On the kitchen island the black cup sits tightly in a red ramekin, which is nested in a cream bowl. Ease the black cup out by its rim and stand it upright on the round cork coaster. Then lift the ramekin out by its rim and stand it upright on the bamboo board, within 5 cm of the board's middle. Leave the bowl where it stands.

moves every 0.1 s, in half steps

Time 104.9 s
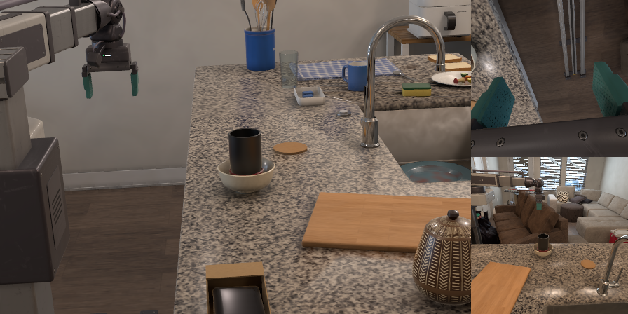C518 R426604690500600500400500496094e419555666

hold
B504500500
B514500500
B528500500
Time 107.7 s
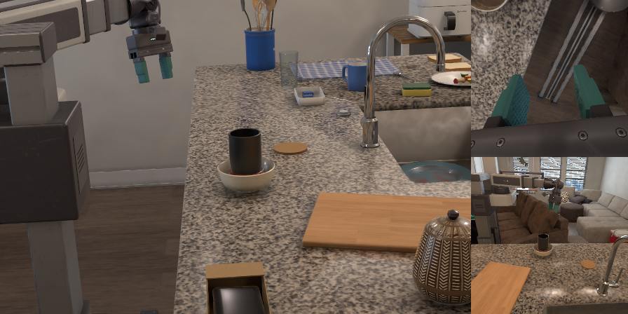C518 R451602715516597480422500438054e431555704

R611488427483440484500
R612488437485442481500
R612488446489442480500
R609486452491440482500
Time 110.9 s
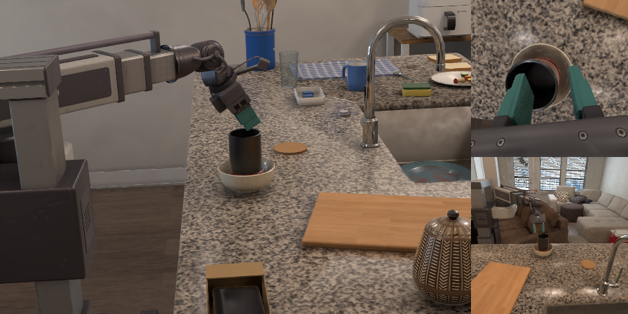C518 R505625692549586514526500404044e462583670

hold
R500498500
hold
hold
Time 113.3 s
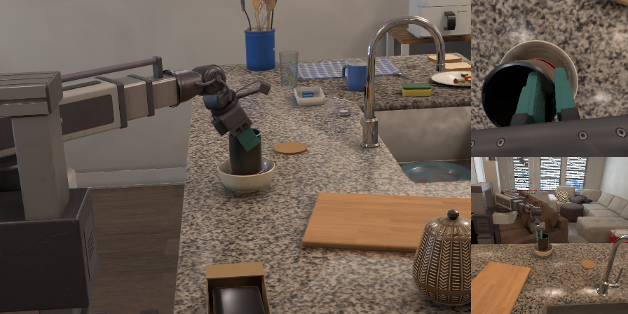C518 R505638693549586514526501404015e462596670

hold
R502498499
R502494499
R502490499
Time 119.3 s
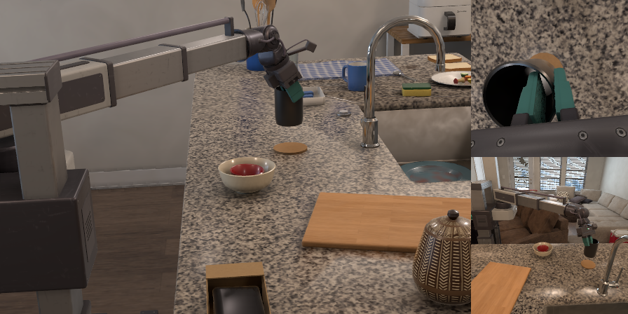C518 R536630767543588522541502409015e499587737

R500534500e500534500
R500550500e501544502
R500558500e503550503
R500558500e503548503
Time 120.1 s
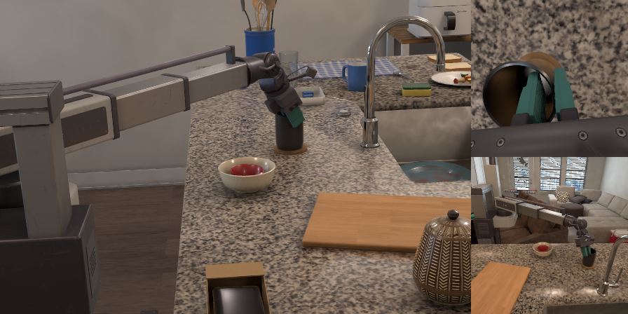C518 R536648767543587522542502409015e499605737

hold
hold
R500500500498500501514
hold
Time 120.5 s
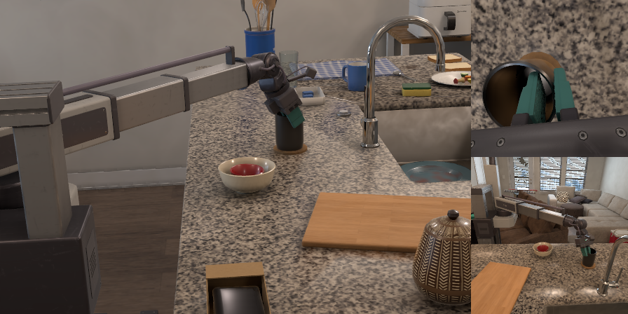C518 R536648767543587522541502409015e499605737

hold
hold
hold
hold
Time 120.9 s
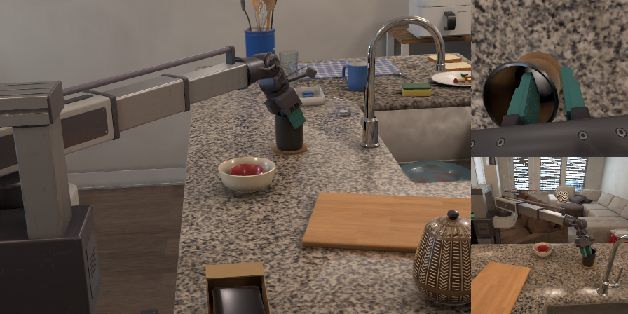C518 R536648767543587522541502409029e499605737

hold
hold
R501496502
R500484500e500484500
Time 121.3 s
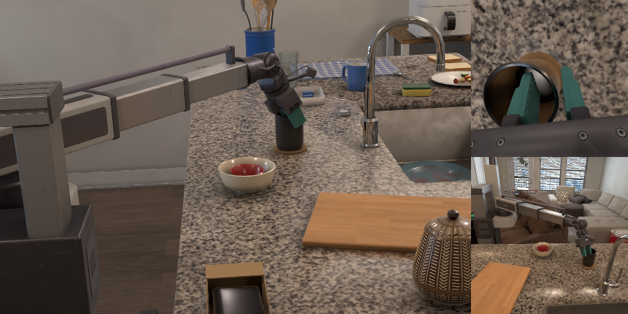C518 R536647767543588521541502409029e499605737

R500466500e500468500
R500452500e498456499
R500448500e498450499
R500454500e500454500
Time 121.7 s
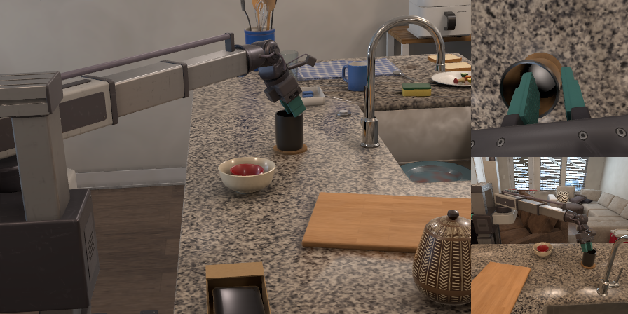C518 R536638767543588521541502409029e499597737

R500470500e500470500
hold
hold
hold
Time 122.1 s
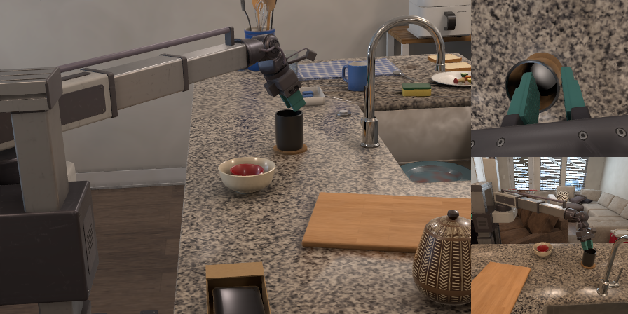C518 R536636767543588521541502409029e499593738

hold
R492500479500502500495
R481500453
R467500422500504500500
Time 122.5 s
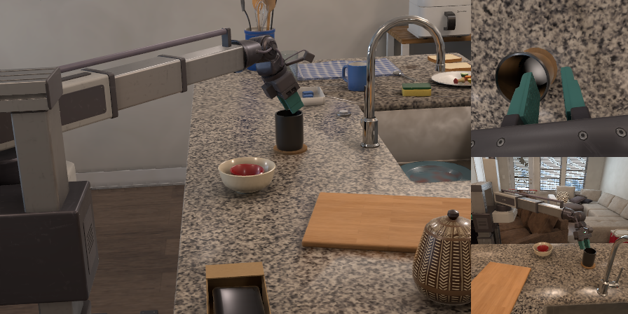C518 R534636761543588521541502409029e497593734

R459500401498504501500
R456502390498506501500
R456502388499506502500
R454502390499508502500
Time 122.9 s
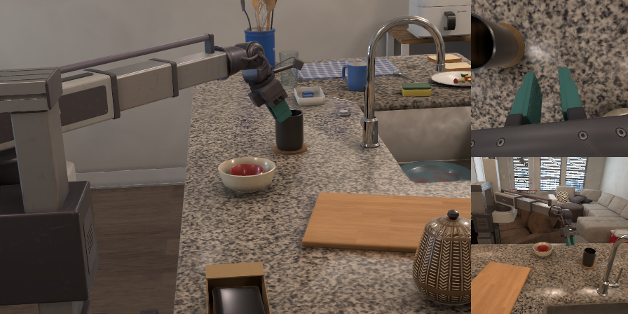C518 R525636740544588519537502407024e487593715

R454502388499508502500
R456502388498508501500
R456502390496508501500
R456502390496508501500
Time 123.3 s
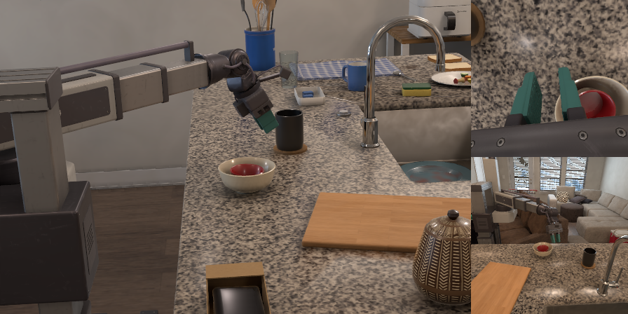C518 R515636718544588516532501405024e477593695

R456502390498508501500
R459500393498510501500
R464500402498510501500
R471502423498508501500
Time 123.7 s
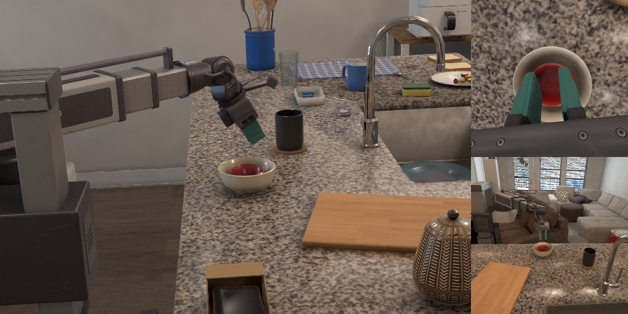C518 R507636697545589512526500403024e467593677

R479500445
R491500473
R497500490500502500500
hold
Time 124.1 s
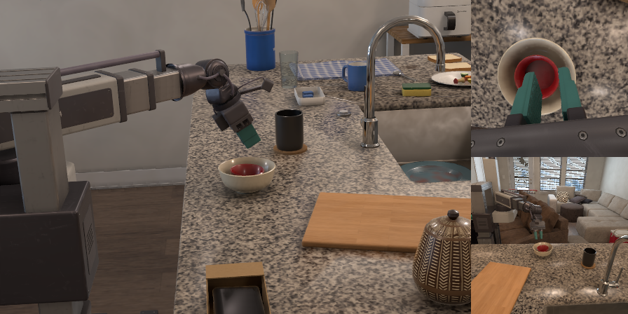C518 R505636692545589512524500403024e464593670

hold
R500502500
R500510500e501508502
R500524500e501522502
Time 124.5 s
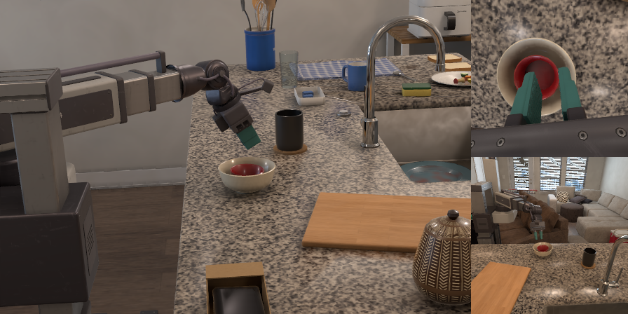C518 R505637692545589511524500403024e464594670

R500540500e502538501
R500554500e505546503
R500564500e507550502
R500562500e507548502
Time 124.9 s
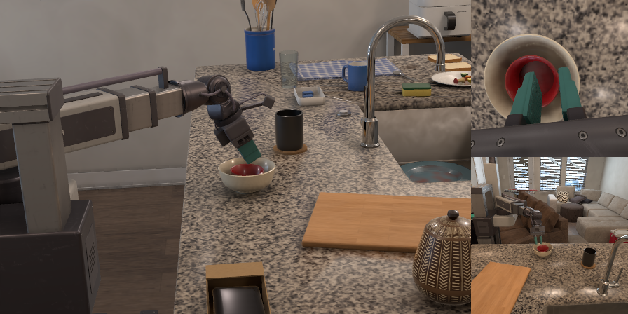C518 R505647692544589511524500403024e464602671

R500560500e502548501
R500558500e501548502
R500556500e501548502
R500550500e498548499
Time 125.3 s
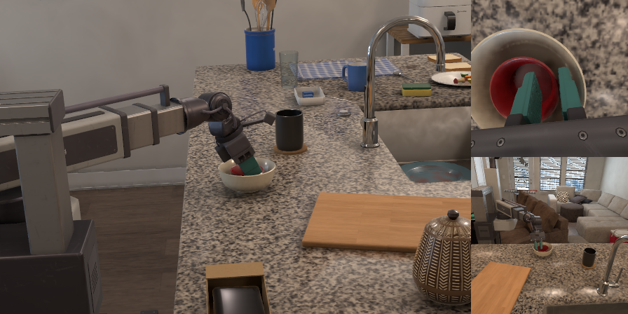C518 R505657692544589511524500403024e464612671

R500534500e496536499
hold
hold
hold
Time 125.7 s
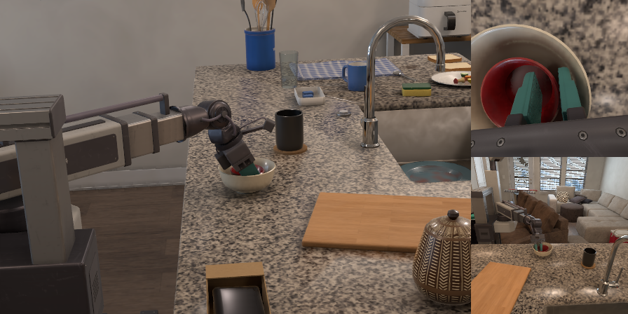C518 R505660692545589511524500403023e464617671

R500500500501500502477
R500500500502500501500
R499500498509500502500
R499498498513500503500
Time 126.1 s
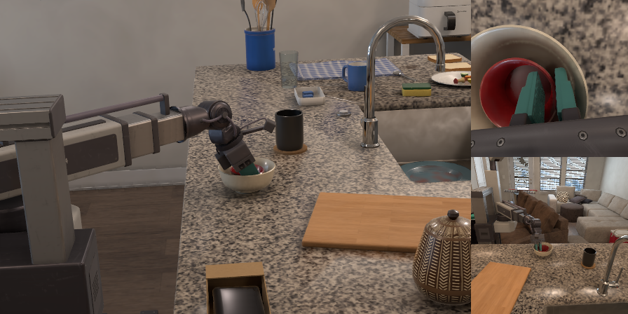C518 R505660692544589515524504403014e464617670

R499498498518500506500
R500498500520500505500
hold
R499498498506500500500
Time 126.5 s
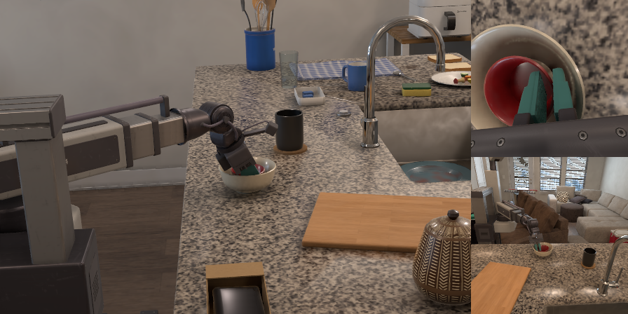C518 R505660692542588524524515404012e465617665

hold
hold
hold
hold
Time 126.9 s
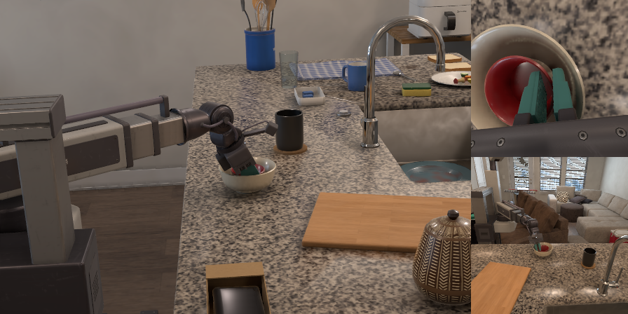C518 R505660692542588524524515404012e464617665

hold
R500490500e500490500
R500474500e500474500
R500456500e499460498
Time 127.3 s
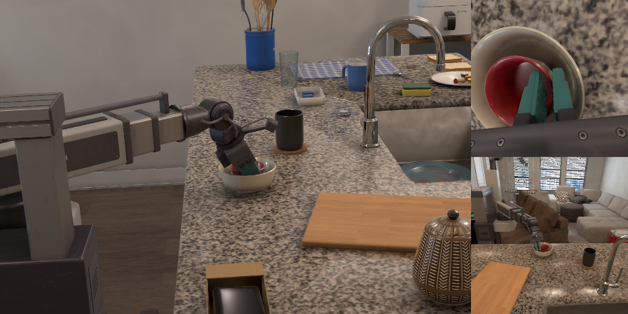C518 R505657692542588524524515404012e464615665

R500444500e497452497
R500438500e495452495
R498440501e497452497
R498448501e500452500
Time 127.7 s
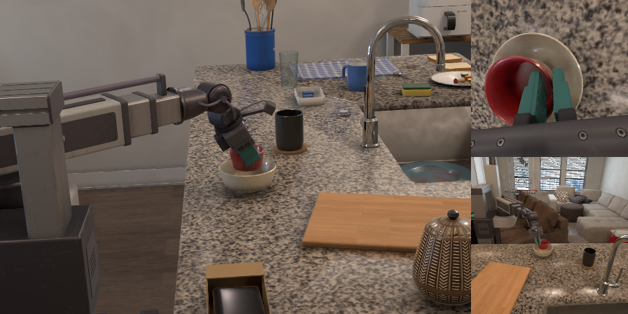C518 R505646692543587525524516404012e464605665

R500464500e505462503
hold
hold
hold
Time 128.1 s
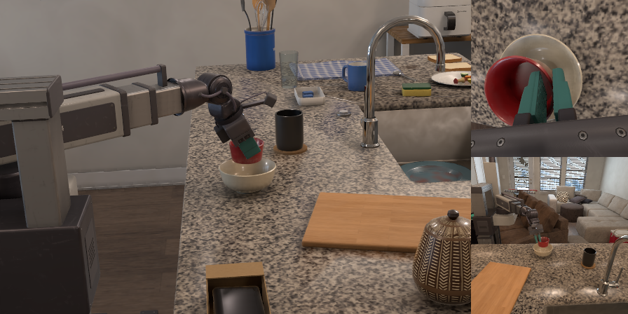C518 R505643692542588524524515404012e464600665

R517500485500504500500
R535500470500508500500
R561500451500514500500
R577500438500518500500
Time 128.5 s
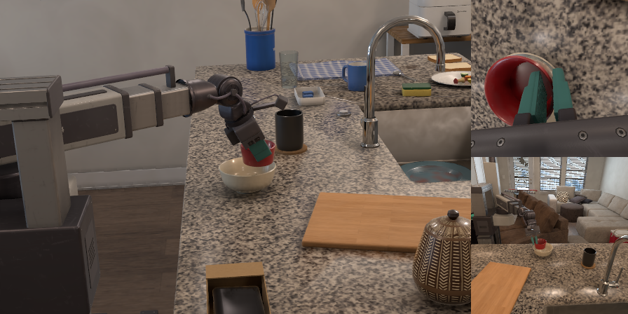C518 R513643685543588521517515403012e469600662

R585500430500522500500
R584498428499522498500
R584498428499520498500
R584498428498520499500
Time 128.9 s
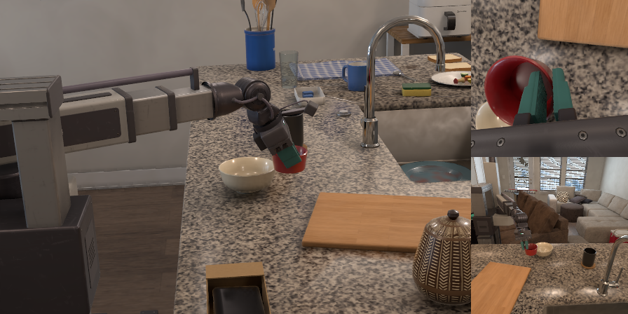C518 R530643670546587515504515401012e483600653

R584500428498520499500
R582500428498518499500
R580498429500518500500
R582498428500518500500
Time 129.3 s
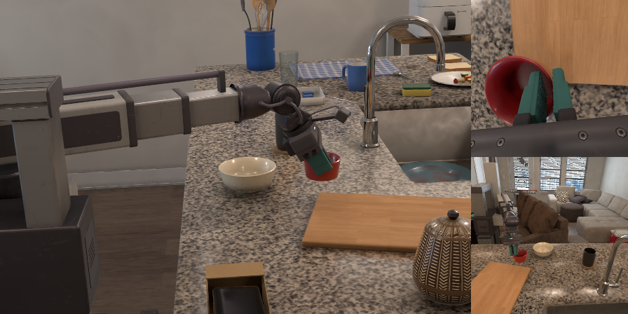C518 R546643656547588509491514401012e498600645

R582500428499516498500
R581500431498516499500
R579500431498516499500
R580498433498514501500
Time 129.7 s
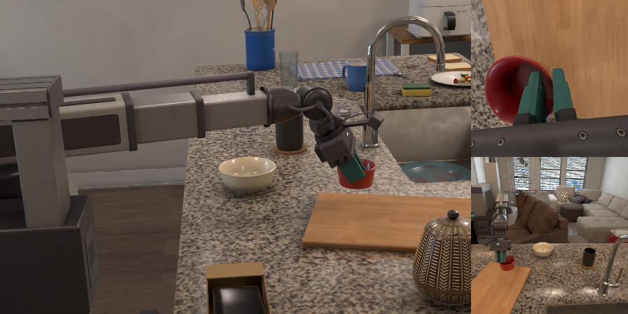C518 R562643642548588502480513403012e513600636

R574500437499512498500
R567500441499512498500
R552500453500510500500
R537498467500506500500
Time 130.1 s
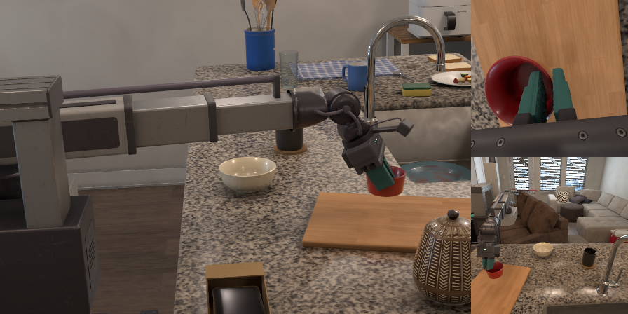C518 R574643631548588499474513404012e525600628

R519498485
R507498494
hold
hold
